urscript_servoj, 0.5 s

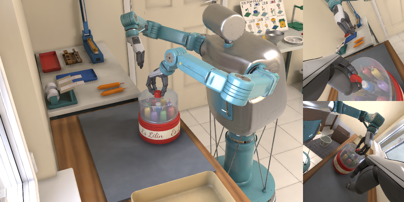R joints 116 53 -70 97 121 -86 -31, 497 -195 264, 0 0 -100, 12 99 0, 6, tips 15 31 124, 16 62 125, 6 44 74. L joints 127 34 -89 106 102 -62 13, 503 32 226, 0 1 -100, -47 88 1, 24, tips 15 -27 124, 21 -64 125, 4 -67 125. Torso joints 163. Base. Camera 1002 1188 928, -32 -80 -51, -92 40 -4
servoj([2.0324, 0.9196, -1.2272, 1.6944, 2.1121, -1.4939, -0.5353]) # right
rq_move(238) # right
set_thumb([0.015, 0.031, 0.124]) # right
set_index([0.016, 0.062, 0.125]) # right
set_middle([0.006, 0.044, 0.074]) # right
servoj([2.2102, 0.5942, -1.5509, 1.8514, 1.7869, -1.0757, 0.2266]) # left
rq_move(192) # left
set_thumb([0.015, -0.027, 0.124]) # left
set_index([0.021, -0.064, 0.125]) # left
set_middle([0.004, -0.067, 0.125]) # left
set_torso([0.163])
set_base([0.000, 0.000, 0.0000])

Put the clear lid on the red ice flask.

servoj([2.0338, 0.9183, -1.2272, 1.6947, 2.1118, -1.4941, -0.5333]) # right
set_index([0.015, 0.062, 0.125]) # right
set_middle([0.006, 0.044, 0.075]) # right
servoj([2.2423, 0.6201, -1.5055, 1.8250, 1.8510, -1.1436, 0.1846]) # left
rq_move(151) # left
set_thumb([0.015, -0.017, 0.124]) # left
set_index([0.020, -0.076, 0.126]) # left
set_middle([0.004, -0.077, 0.125]) # left
